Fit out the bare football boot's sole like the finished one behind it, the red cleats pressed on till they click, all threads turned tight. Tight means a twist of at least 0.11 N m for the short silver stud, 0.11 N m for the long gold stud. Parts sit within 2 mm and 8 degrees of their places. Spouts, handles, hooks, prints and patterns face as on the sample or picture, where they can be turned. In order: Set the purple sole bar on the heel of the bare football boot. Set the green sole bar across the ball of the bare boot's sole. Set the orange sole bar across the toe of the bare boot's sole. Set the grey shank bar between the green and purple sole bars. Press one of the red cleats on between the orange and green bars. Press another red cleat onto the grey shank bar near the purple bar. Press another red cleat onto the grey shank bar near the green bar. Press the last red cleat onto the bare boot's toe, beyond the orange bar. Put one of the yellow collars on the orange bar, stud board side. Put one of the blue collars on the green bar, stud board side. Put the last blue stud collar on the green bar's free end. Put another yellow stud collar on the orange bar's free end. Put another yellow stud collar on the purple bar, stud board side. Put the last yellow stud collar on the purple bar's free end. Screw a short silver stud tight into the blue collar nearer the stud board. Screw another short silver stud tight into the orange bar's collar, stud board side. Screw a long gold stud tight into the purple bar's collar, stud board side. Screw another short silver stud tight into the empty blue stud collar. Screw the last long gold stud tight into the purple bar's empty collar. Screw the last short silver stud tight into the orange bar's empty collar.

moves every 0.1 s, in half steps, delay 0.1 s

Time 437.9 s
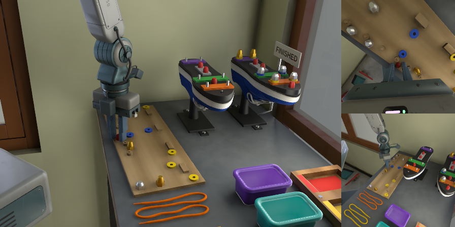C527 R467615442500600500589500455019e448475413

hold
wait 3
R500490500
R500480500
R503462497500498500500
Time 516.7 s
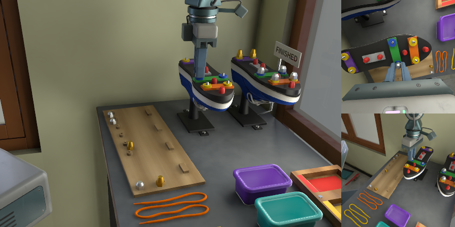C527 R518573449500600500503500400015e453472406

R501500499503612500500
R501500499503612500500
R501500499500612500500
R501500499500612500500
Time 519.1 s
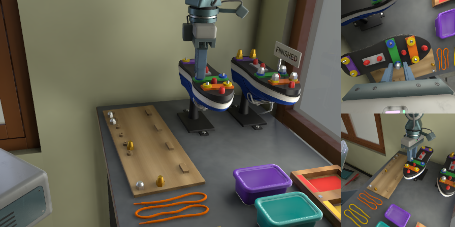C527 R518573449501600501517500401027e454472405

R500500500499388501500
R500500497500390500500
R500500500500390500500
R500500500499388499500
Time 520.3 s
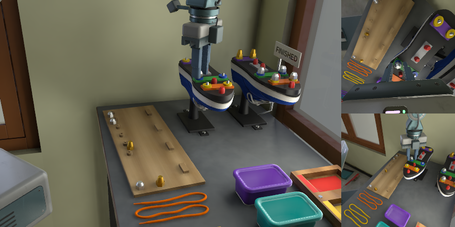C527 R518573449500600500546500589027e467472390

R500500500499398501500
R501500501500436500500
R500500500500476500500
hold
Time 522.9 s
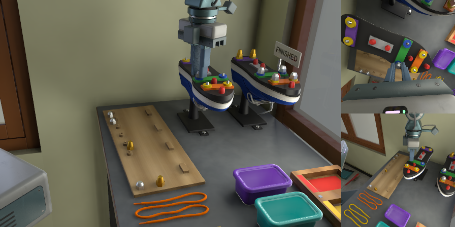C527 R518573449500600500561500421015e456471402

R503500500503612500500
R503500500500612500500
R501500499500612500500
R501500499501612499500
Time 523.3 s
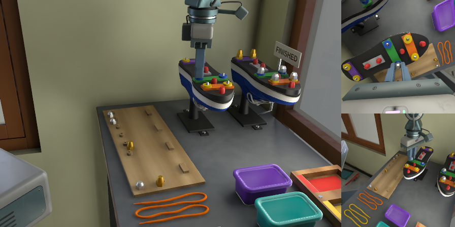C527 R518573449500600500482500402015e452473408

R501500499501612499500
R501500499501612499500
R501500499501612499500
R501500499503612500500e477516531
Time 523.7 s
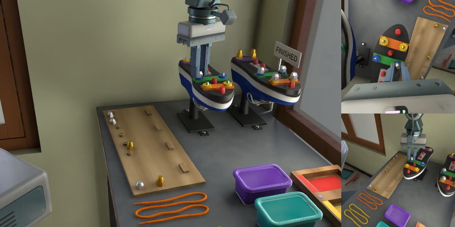C527 R518573449500600500415500447015e447475413

R500500497503604500500
R500500497500590500500
R500500497500554500500
R500500497500520500500
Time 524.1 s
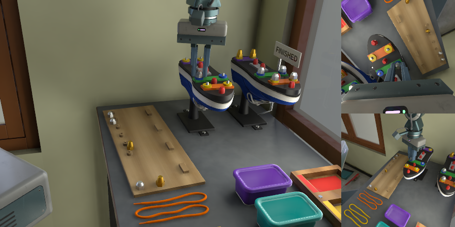C527 R518573449500600500402500520015e443478419

hold
hold
R500500497499472499512
R500500497499442499500
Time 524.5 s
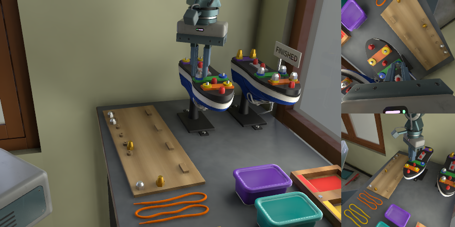C527 R518573449500600500404500529015e443479420

R500500497500416500500
R500500500500398500500
R500500500497388500500
R499500501497388500500
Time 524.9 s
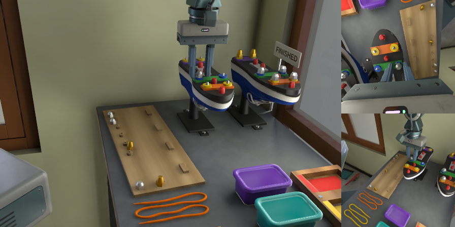C527 R518573449500600500404500472027e446476415

R500500500499388499500
R500500500500388500500
R500498500500388500500
R501500501499388499500
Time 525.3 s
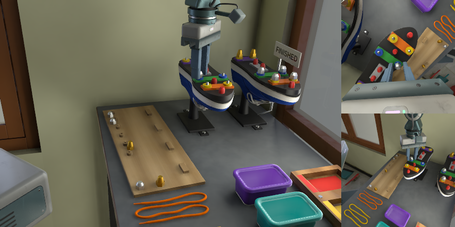C527 R518573449501600500456500410027e450473409

R500500500497388500500
R500500500497388500500
R500500500499388501500
R499500499499388501500
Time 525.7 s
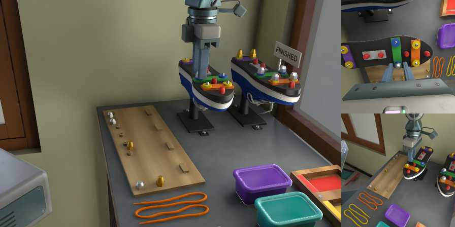C527 R518573449501600500537500407027e454472404

R500500500500388500500
R500500500499388499500
R501500499499390499500
R500500500497390500500
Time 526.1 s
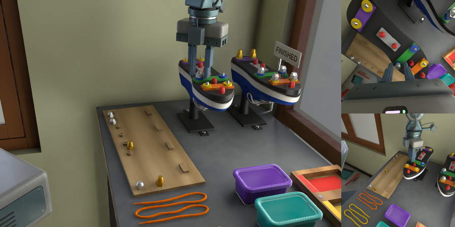C527 R518573449500600500594500466027e459471399

R500500500499388501500
R500500500500388500500
R501500499499388499500
R500500500499388499500
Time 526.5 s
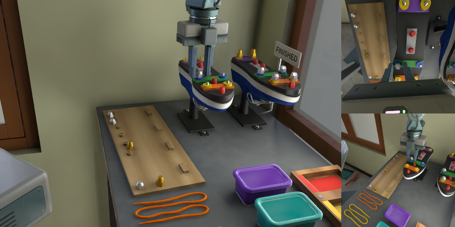C527 R518573449500600500589500546027e464472394

R499500501499388501500
R499500499499388501500
R500500500499390499500
R500500500499398499500
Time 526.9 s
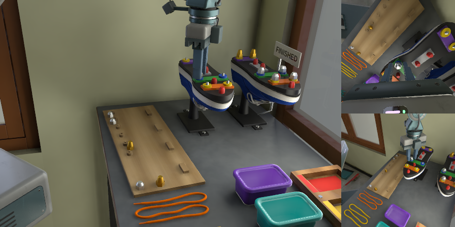C527 R518573449500600500525500597027e468473389

R500500500500436500500
R501500499500476500500
hold
R499500501500500500473
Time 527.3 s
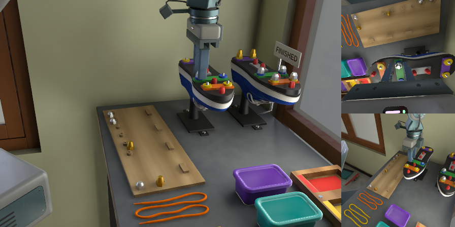C527 R518573449500600500476500597027e471474386

hold
hold
hold
hold
hold
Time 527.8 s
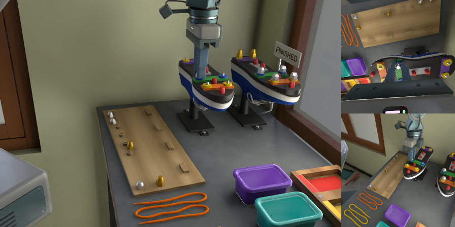C527 R518573449500600500476500597015e471474386

R499500499500534500500
R499500499500570500500
R499500499501594501500
R499500499501606501500
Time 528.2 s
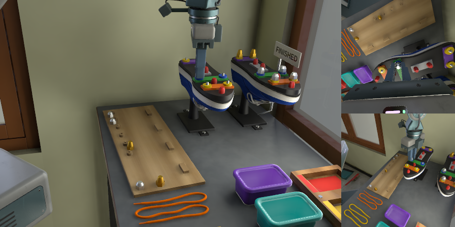C527 R518573449500600500509500600015e469473387

R500500500501612501500
R500500500500612500500
R500500500501612499500
R500500500501612499500
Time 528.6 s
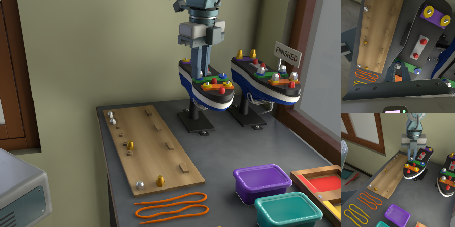C527 R518573449500600500579500561015e465472392

R500500500503612500500
R500500500503612500500
R501500501501612499500
R501500501500612500500
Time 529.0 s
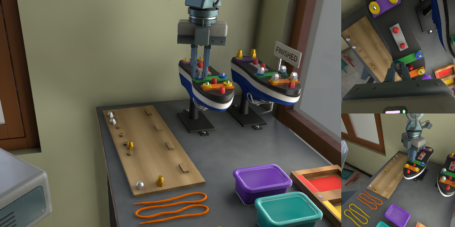C527 R518573449500600500598500482015e461471397

R501500501503612500500
R501500501503612500500
R501500501503612500500
R503500500501612499500
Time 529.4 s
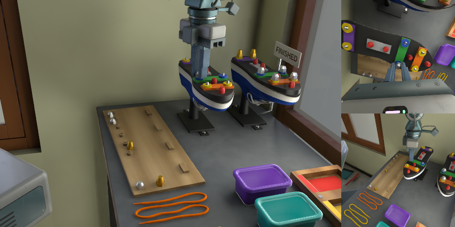C527 R518573449500600500553500415015e456472402

R503500500501612499500e476506530
R503500500503610500500
R503500500503594500500
R501500499501578499500
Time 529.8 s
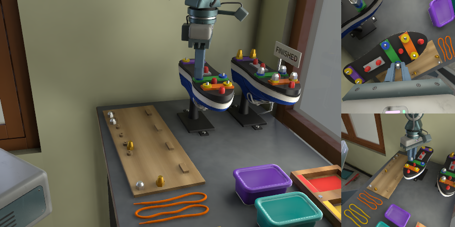C527 R518573449500600500475500403015e452473408

R501500499501564499500
R501500499500556500500
R501500499500554500500
R501500499500554500500
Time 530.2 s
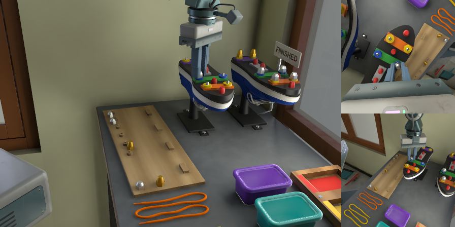C527 R518573449500600500433500425015e449474411

R501500499501554499500
R501500499501552499500
R501500499500552500500
R501500499500554500500
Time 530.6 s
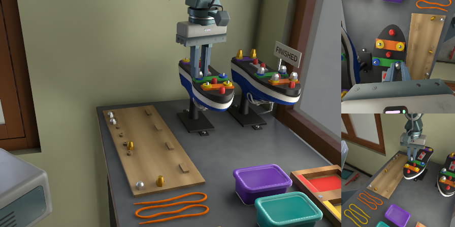C527 R518573449500600500410500457015e447475414

R501500499500554500500
R500500497501550499500
R500500497501540499500
R500500500499484501500
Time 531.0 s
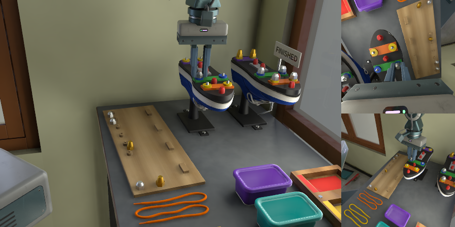C527 R518573449501600500400501493015e445477417

R500500500499470501500
hold
hold
hold
R500500500500498500512
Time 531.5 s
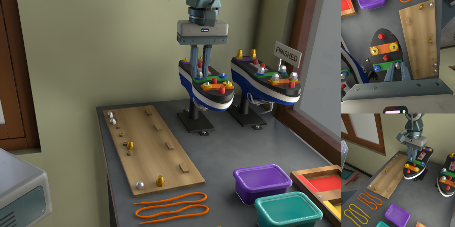C527 R518573449500600500401500483015e446477416

hold
hold
hold
R500500500500484500500
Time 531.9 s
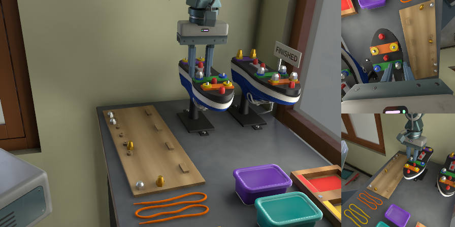C527 R518573449500600500401500483027e446477416

R500500500500454500500
R501500499500442500500
R500498500500456500500
R500498500500476500500
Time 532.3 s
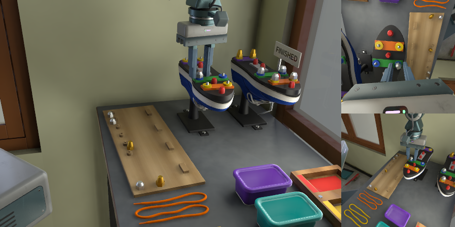C527 R518573449500600500411500454027e447476414

hold
hold
R500490500
R499478499500500500500
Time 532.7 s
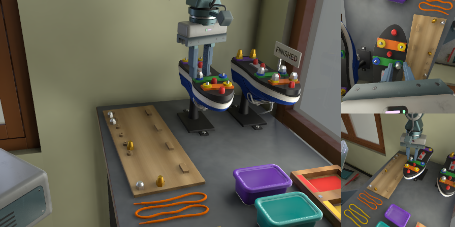C527 R518573449500600500415500448027e448475413

R496466496500494500500
R491462487500484500500
R482474468500474500500
R472494450500468500496
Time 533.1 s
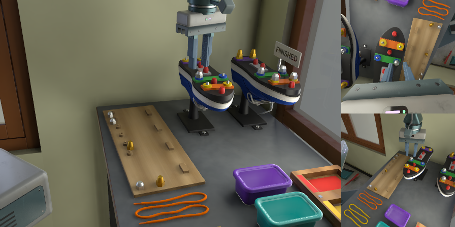C527 R517566447500600500419500441027e446472411

R466512442500464500500
R465522440500462500500
R465528440499462499500
R465532443499462499500
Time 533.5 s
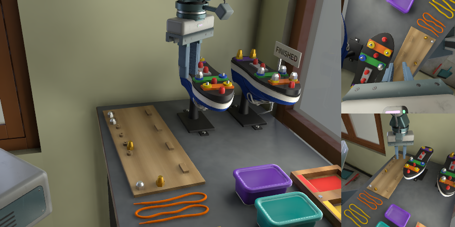C527 R510569435500600500438500422023e442465402

R466536444499462501500
R469538444499460501500
R469538444500460500500
R468540446500462500500
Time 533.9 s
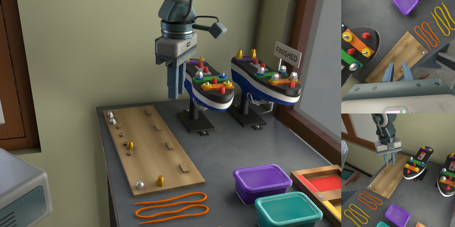C527 R503577422501600500463500407023e442461395

R469540447500462500500
R470542449499462501500
R470544449499462501500
R470546449500462500500
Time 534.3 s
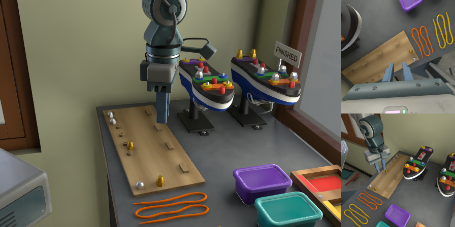C527 R496586411500600500491500400023e443459390

R470546452500460500500
R471546453499460499500
R473550455499462499500
R475552458500464500500
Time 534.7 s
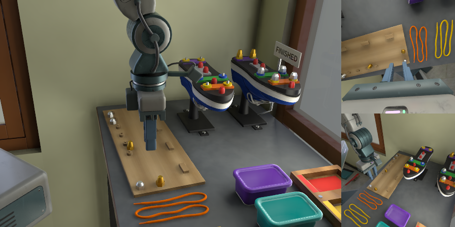C527 R490596400501600500521500402023e448459386

R482546465499468501500
R486540475499474501500
R491528487500482500500
R496518493500490500500
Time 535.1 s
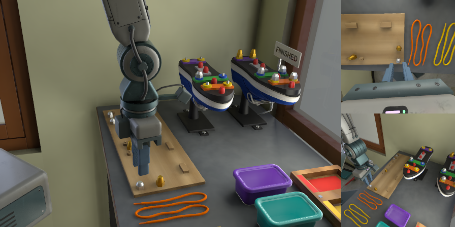C527 R486605394500600500542500409023e457463384

R500508497
hold
R500500500500500500500
hold
hold
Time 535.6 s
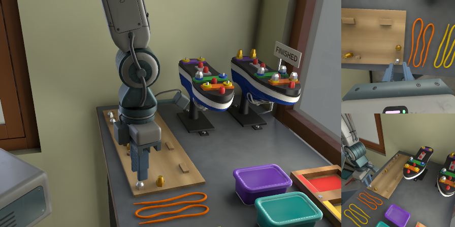C527 R486607393500600500544500410023e459464384

R500506503
R500514503500498500500
R500522503
R500524500
R500526500
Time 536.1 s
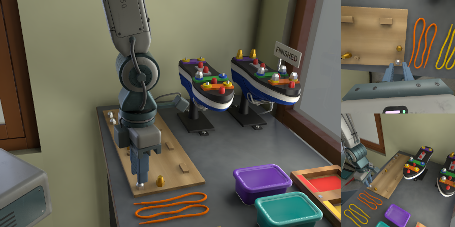C527 R486610394500600500545500411023e462466385

R500524500
R500518500
R500510500
R500506500
